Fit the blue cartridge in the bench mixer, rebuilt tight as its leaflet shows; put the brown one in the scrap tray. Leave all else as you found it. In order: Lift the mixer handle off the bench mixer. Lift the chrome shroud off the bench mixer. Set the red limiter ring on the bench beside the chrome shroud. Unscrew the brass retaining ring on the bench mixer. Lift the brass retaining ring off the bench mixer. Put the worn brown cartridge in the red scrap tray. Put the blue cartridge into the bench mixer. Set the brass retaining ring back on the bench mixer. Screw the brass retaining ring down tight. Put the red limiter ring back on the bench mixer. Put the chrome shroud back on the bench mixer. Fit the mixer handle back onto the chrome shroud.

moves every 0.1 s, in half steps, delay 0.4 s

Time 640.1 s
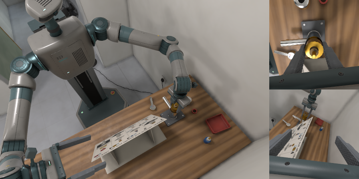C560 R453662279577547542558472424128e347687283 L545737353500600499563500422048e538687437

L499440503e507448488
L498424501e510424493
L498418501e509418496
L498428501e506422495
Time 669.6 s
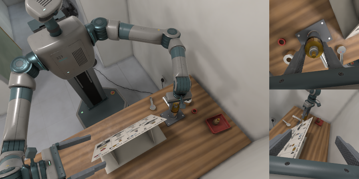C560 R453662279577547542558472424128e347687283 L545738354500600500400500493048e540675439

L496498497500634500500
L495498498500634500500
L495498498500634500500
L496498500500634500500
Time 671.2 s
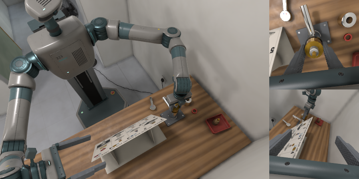C560 R453662279577547542558472424128e347687283 L545739353500600500594500535048e540673439

hold
hold
L497498499500492500500
L497498499500454500500
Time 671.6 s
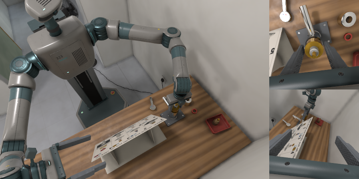C560 R453662279577547542558472424128e347687283 L545739353500600500594500534059e540673439

L498496501500408500500
L498496501499374498500
L499498503499362498500
L496498502500360500500e499498494
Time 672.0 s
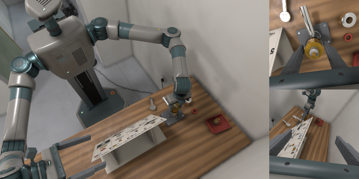C560 R453662279577547542558472424128e347687283 L545739353500600500593500536059e540673439

L496498502500358500500
L498496501500358500500
L498496501500358500500
L498498501500358500500
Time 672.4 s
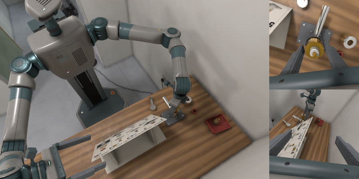C560 R453662279577547542558472424128e347687283 L545739353500600500548500588059e540674439

L498500501500358500500
L499498503500360500500
L499498503499360498500
L499498503499358498500
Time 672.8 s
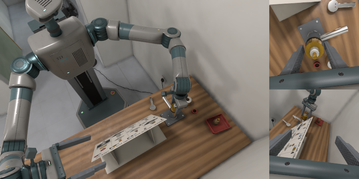C560 R453662279577547542558472424128e347687283 L545739353500600500466500594059e540674438

L496498502499358498500
L496498502498358501500
L498498501498360501500
L498498501500358500500e497504495
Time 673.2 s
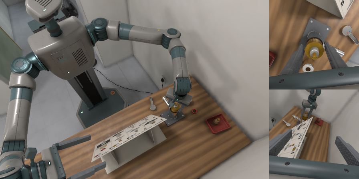C560 R453662279577547542558472424128e347687283 L545739353500600500408500539059e540675438

L498498501500358500500
L498498501500358500500
L498498501500358500500
L499498503500358500500
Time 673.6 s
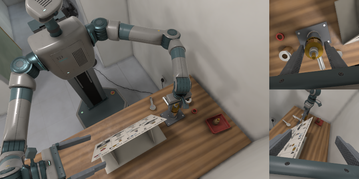C560 R453662279577547542558472424128e347687283 L545739353500600500410500457059e540676439

L498498501500358500500
L499498503502360499500e498500492
L498498501502360499500
L498496501500360500500
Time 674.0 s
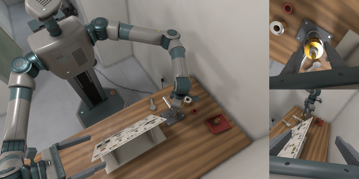C560 R453662279577547542558472424128e347687283 L545739353500600500472500404059e540677439

L496498502500366500500
L497498504500404500500
hold
L498496501500484500500
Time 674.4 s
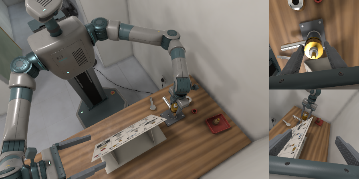C560 R453662279577547542558472424128e347687283 L545739353500600500552500414059e540677438

hold
L498498501
L498498501500500500460
L498498501500500500460
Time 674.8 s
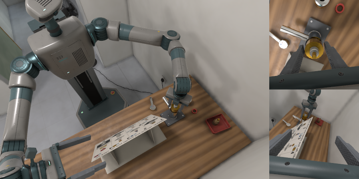C560 R453662279577547542558472424128e347687283 L545739353500600500588500452059e540678438

L498498501500500500460
L498498501500500500490
L498498501500508500490
L498498501500546500490
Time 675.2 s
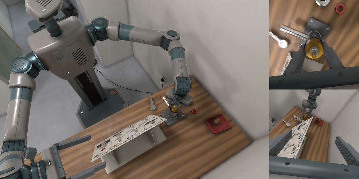C560 R453662279577547542558472424128e347687283 L545739353500600500588500452048e540678438

L499498503500592500500
L499498503500626500500
L498498501500638500500
L498498501500640500500
L498498501500642500500
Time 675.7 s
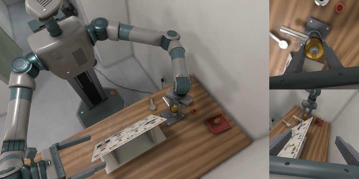C560 R453662279577547542558472424128e347687283 L545739353500600500584500446048e540678438

L500498500500642500500
L500498500500642500500
L500498500500642500500
L500498500500642500500e499492494
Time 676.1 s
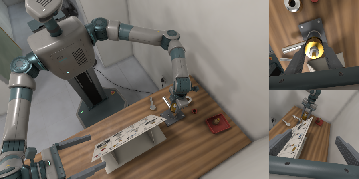C560 R453662279577547542558472424128e347687283 L545739353500600500524500403048e540678438

L500498500500642500500
L499498498500642500500
L499498498500642500500
L497498499500642500500
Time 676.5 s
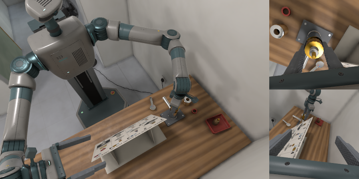C560 R453662279577547542558472424128e347687283 L545739353500600500444500417048e540677438

L497498499500642500500
L497498499500642500500
L497498499500642500500
L497498499500642500500e499490494
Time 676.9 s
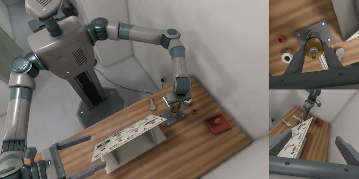C560 R453662279577547542558472424128e347687283 L545739353500600500401500487048e540676439

L497498499500642500500
L497498499500642500500
L496498500500642500500
L496498500500642500500
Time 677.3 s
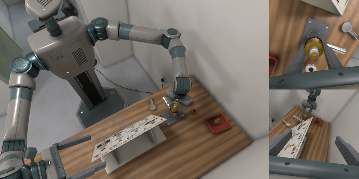C560 R454662279577547542558472424128e347687283 L545739353500600500424500565048e540675439

L496498500500642500500
L496498500500642500500
L496498502500642500500
L496498502500634500500
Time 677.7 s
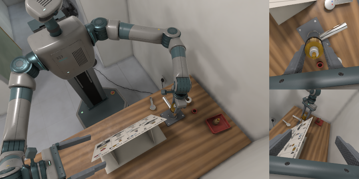C560 R453662279577547542558472424128e347687283 L545739353500600500497500600048e540674439

L496498502500596500500
hold
L496498502500518500500
hold
